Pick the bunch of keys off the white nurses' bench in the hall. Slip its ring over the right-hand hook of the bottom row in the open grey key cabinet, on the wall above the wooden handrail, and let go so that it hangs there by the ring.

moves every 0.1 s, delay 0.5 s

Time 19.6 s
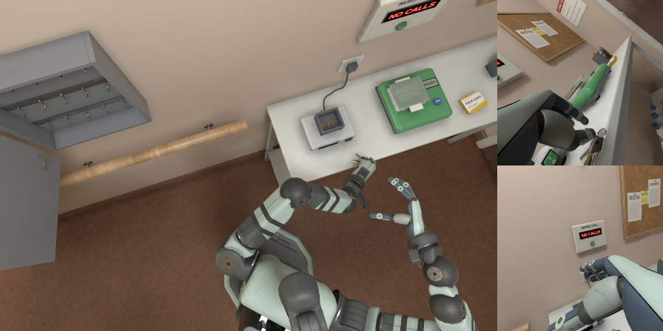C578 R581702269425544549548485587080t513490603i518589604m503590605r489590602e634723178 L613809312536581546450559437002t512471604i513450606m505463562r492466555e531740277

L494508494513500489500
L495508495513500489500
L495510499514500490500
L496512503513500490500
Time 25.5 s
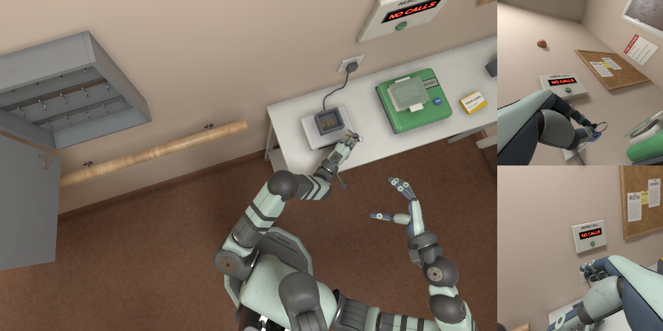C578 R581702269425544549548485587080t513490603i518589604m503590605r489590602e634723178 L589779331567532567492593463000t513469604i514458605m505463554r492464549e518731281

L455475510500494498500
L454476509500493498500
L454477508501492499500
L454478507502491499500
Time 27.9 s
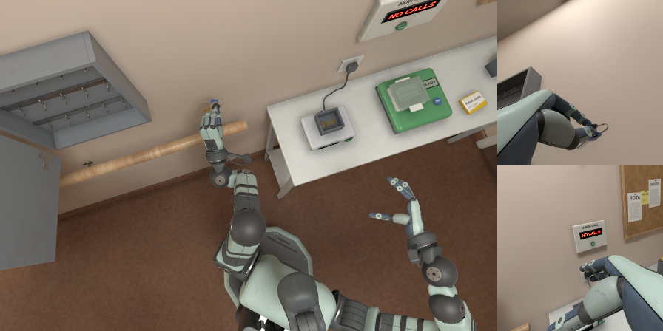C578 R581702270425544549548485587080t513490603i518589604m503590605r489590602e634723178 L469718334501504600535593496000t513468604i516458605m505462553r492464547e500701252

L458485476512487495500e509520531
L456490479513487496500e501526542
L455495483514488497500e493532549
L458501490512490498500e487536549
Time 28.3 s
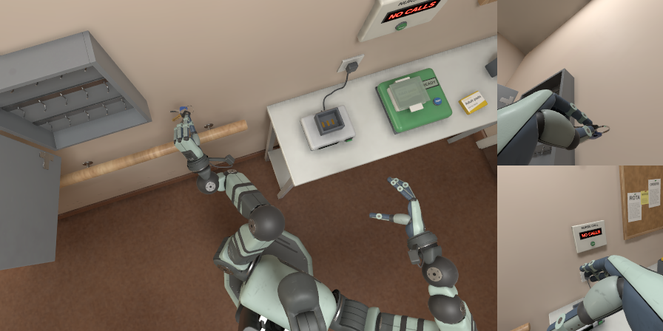C578 R581702269425544549548485587080t513490603i518589604m503590605r489590602e634723178 L451711325484493599541590513000t513467603i517458605m505462553r492463547e508705255

L463506497509492500500t504487496i500513494e484538545
L473507500506495501500e485534534
L482506500504497501500t504489496i501511495e490527523
L490503498t503493498i501506498e495516513
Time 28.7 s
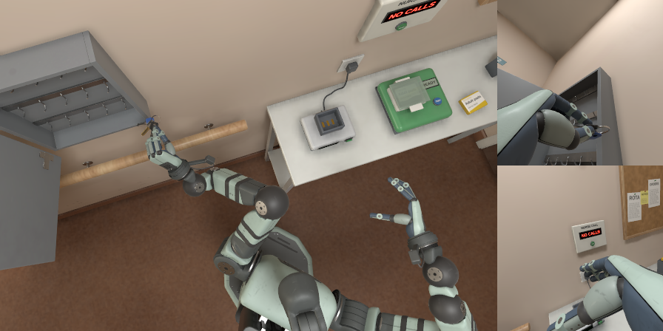C578 R581702269425544549548485587080t513490603i518589604m503590605r489590602e634723178 L432704316466477591542583537000t513467603i517458605m505462553r492463547e511714268

Lt502496498i499505498
L500500498i496506497m500500501r500501501
Li499506497
Li500505498
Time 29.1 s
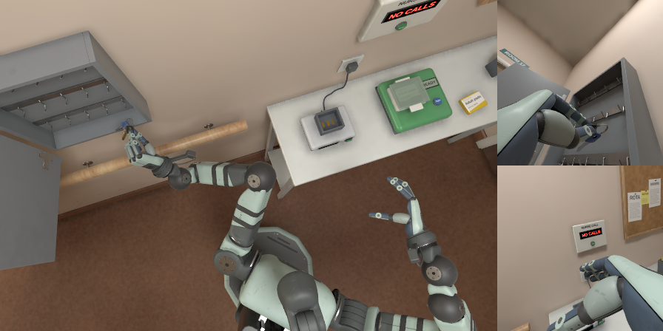C578 R581702270425545549548485587080t513490603i518589604m503590605r489590602e634723178 L417707315457466584537578551000t514468604i516458605m505462553r492463547e504732289

hold
hold
L501500499
hold
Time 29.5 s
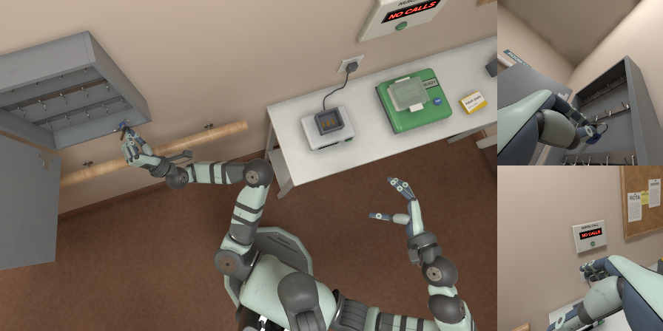C578 R581702269425545549548485587080t513490603i518589604m503590605r489590602e634723178 L416707315457466583537577551000t514469604i515458605m505462553r492464547e503733290

hold
hold
L498500502500498500500
L497500505499497501500e502510504
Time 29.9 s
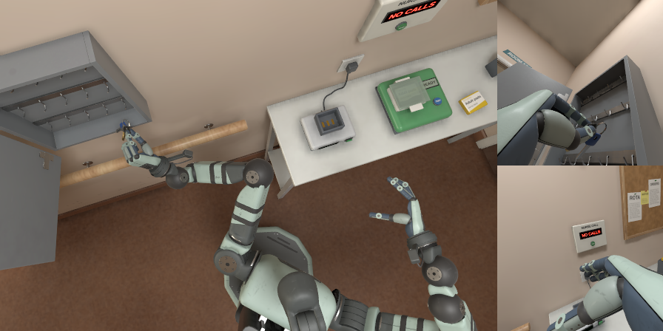C578 R581702270425545549548485587080t513490603i518589604m503590605r489590602e634723178 L416707315457466583537577551000t515469604i514457605m505462554r492464548e503733290

L496501509499496503500t500495499e503517509
L495502513498494504500e500515508
L494502514498493503500e498509505
L494502513498493503500
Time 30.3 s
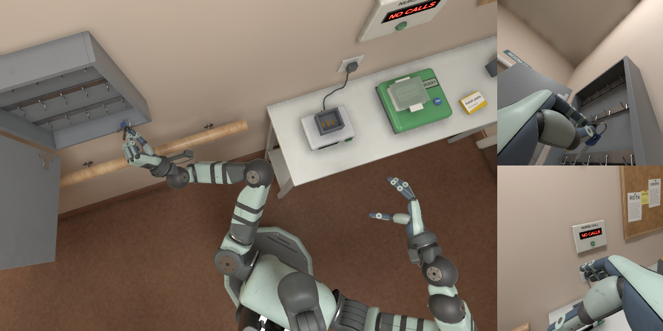C578 R581702270425545549548485587080t513490603i518589604m503590605r489590602e634723178 L416708315455466583536577552000t515469604i514457605m505462554r492464548e504733290

L496503510498495502500
L498504507499498501500
L500504505
L500505504
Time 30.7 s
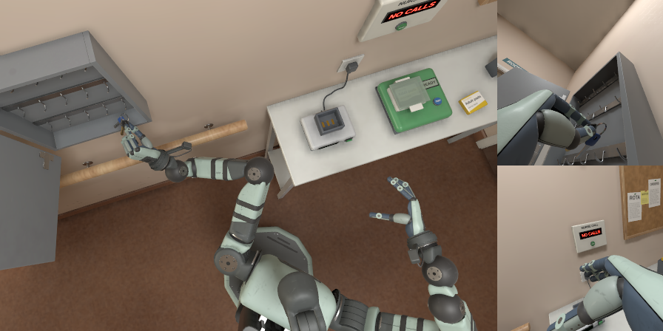C578 R581702270425545549548485587080t513490603i518589604m503590605r489590602e634723178 L415708320451466580529580552000t515469604i514457605m505462554r492464548e504739293

L500505503
L499505503t499495498
L498504503
L498504503501500500500
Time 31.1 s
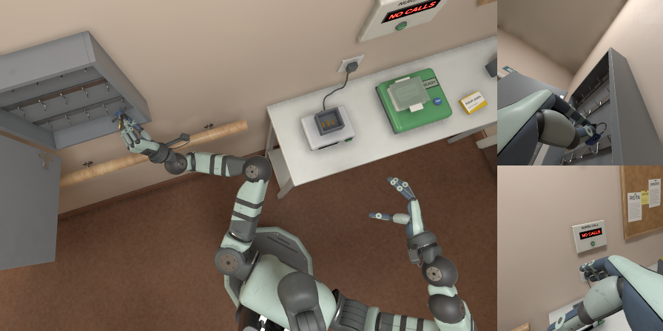C578 R581702270425545549548485587080t513490603i518589604m503590605r489590602e634723178 L413710325448466578524582552000t515469604i514457605m505462554r492464548e503741295

L497504503505503498500e499510504
L497504502509507496500e500514505
L497505501510508495500e499511504
L497504500509508495500
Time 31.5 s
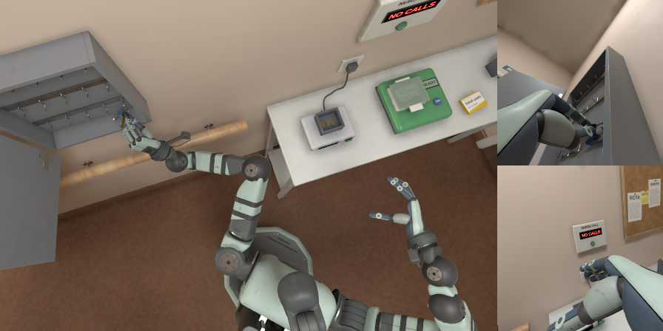C578 R581702270425545549548485587080t513490603i518589604m503590605r489590602e634723178 L413713327448466578524582552000t514468604i514457605m505462554r492464548e502743296

L497503500508506496500
L497502499506504497500
L498501499503503499500
L499500499501501500500
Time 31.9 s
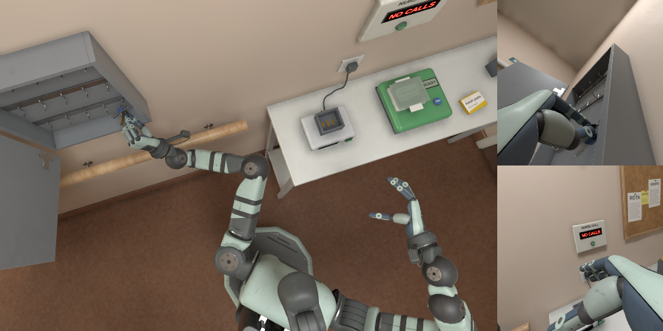C578 R581702270425545549548485587080t513490603i518589604m503590605r489590602e634723178 L412715329451461578531576557000t514468604i514457605m505462554r492464548e501747297

hold
hold
Lt500496499i501504498
L500499498t500499500i500502500
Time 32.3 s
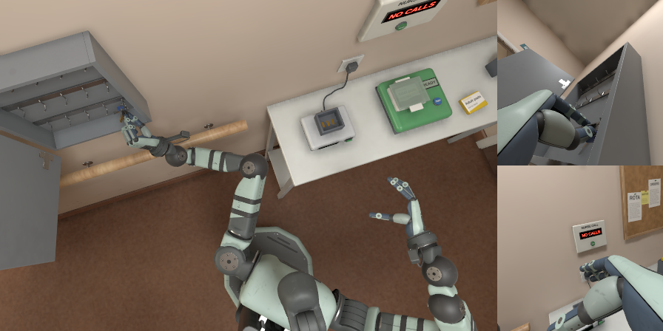C578 R581702270425545549548485587080t513490603i518589604m503590605r489590602e634723178 L411716329456456578540568562000t514469604i514457605m505462554r492464548e500748298

Lt500501500i500499500
hold
Li500499499
Lt500501500i500497500
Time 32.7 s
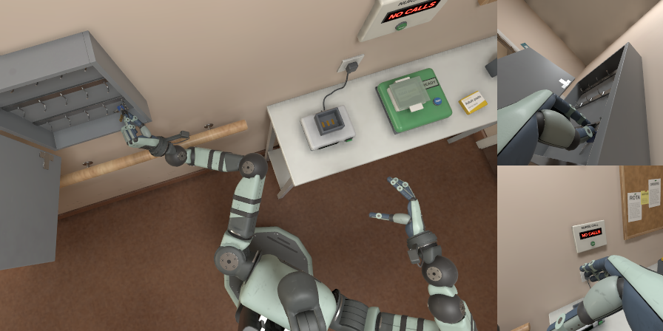C578 R581702270425545549548485587080t513490603i518589604m503590605r489590602e634723178 L411716330456455578540568562000t514469604i514457605m505462554r492464548e500748298

Lt500502500i499494500
Lt499507500i498486499m500501502r500501502
Lt499511500i498485499m500501505r500501504
Li499489500m500501506r500501505
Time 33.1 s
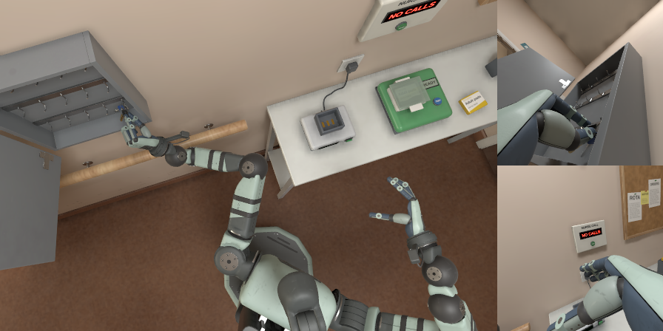C578 R581702270425545549548485587080t513490603i518589604m503590605r489590602e634723178 L411716329456455578540568562000t514471604i514458605m505462554r492464548e500748298

Lt500504500r500501505
Li500499501m500499503r500501504
Lt500499500m500500502
L501500497
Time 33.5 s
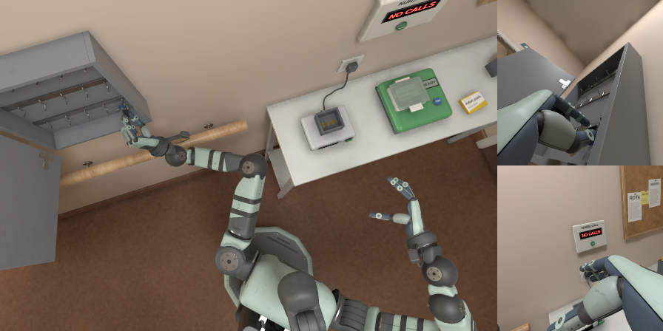C578 R581702270425545549548485587080t513490603i518589604m503590605r489590602e634723178 L411716329456455578540568562010t513477604i513447604m505463556r492465550e500748298

L503500496m500500501
L505500495m500500501
L506501493
L507501491e510505499
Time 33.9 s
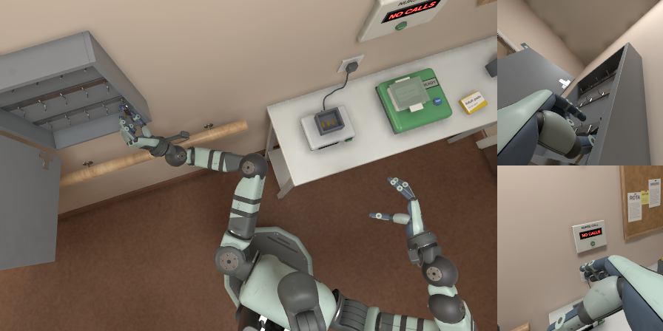C578 R581702270425545549548485587080t513490603i518589604m503590605r489590602e634723178 L411716329456455578540568562017t513482604i513442605m505463560r492466555e500748298

L509501489e512508499
L509500485e513508498
L507500482t500499500e511505498
L506500483t500498500
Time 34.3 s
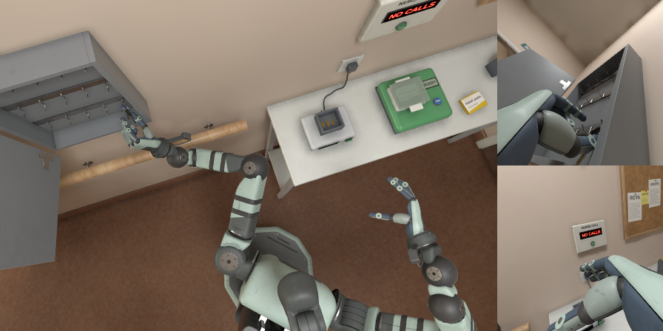C578 R581702270425545549548485587080t513490603i518589604m503590605r489590602e634723178 L413716328456455578540568562016t513481604i513442606m506463562r492466555e501748298

L505499485t500497500e502490497
L503499487e494475494
L502499489e489469492
L501500493e492480495
